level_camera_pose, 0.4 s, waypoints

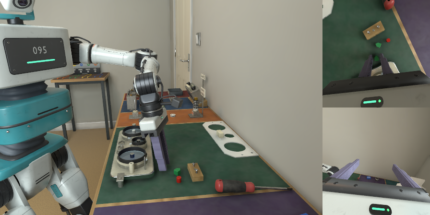R -205 -101 328, 100 7 6, 6 -11 -99, 128. L -2 373 613, 17 98 -5, -26 0 -96, 28. Base. Camera 395, -1 29 96, 100 3 0
R449475332600507506506489401128 L500593403517598495474500404028 B500500500

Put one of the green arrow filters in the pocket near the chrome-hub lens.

L499592403517598495474500404011
